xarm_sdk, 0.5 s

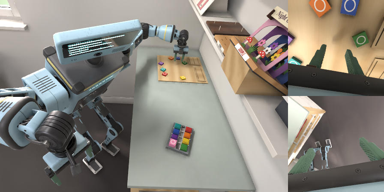R 466 -372 270, 0 0 -100, 0 -100 0, 110. L 246 738 57, 0 -1 -100, 84 55 0, 47. Base. Camera 782 -451 856, -42 58 -70, 78 63 5
right.set_servo_cartesian([466.2, -372.2, 270.2, -180.0, 0.0, 0.0])
right.set_gripper_position(850)
left.set_servo_cartesian([246.3, 738.0, 57.3, -179.9, 0.6, 123.2])
left.set_gripper_position(366)
base.move(0.0, 0.0, 0.0)

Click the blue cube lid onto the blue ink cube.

right.set_servo_cartesian([466.3, -372.2, 270.5, -180.0, 0.0, 0.0])
left.set_servo_cartesian([201.5, 820.7, 42.9, -179.9, 0.4, 125.1])
